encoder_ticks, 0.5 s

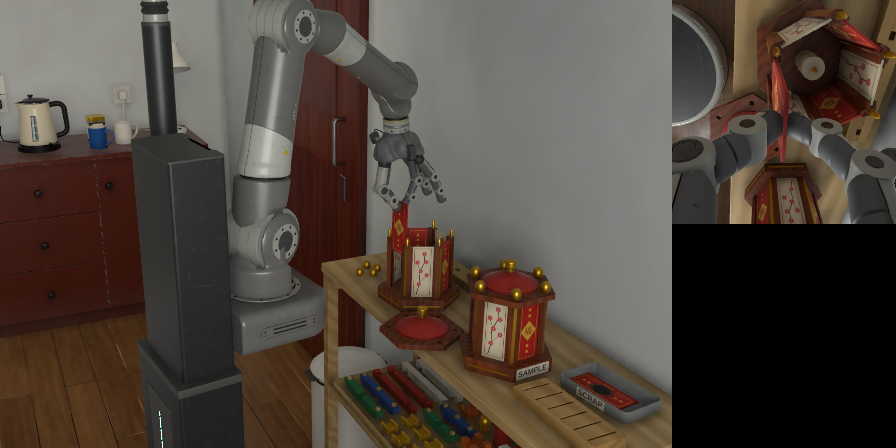R joints -21 6 0 113 -19 64 6, 503 161 261, 11 2 -99, 99 -4 11, 0, tips 0 -12 175, 30 97 176, 0 9 177, -30 95 176. Torso joints 746. Base. Camera -559 -1283 826, 49 81 -33, 85 -52 0
1809,2116,2044,3334,1833,2781,2120,0,0,-12,175,30,97,176,0,9,177,-30,95,176,746,0,0,2048

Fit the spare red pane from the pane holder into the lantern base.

1781,2131,2044,3474,1825,2498,2308,0,0,-6,173,30,97,176,0,-1,173,-30,95,176,746,0,0,2048
